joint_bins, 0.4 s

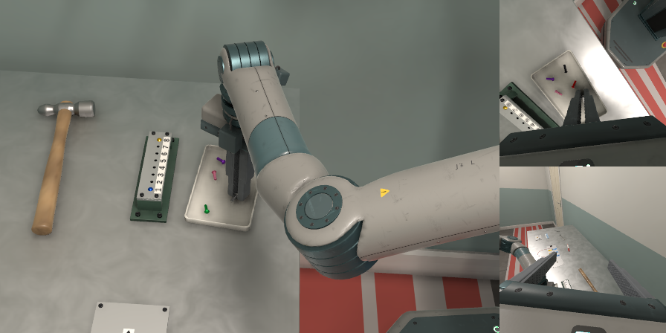R joints 52 36 15 103 85 -107 166, 639 -360 1310, 55 72 -43, 77 -63 -7, 128. L joints 60 -3 -85 79 -121 91 -47, 528 -145 818, 1 2 -100, -79 61 0, 8. Torso joints 785. Camera 634 815 1839, -9 -70 -71, -100 9 4

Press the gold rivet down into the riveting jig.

128 128 128 128 128 128 128 255 128 129 128 130 127 127 129 27 128
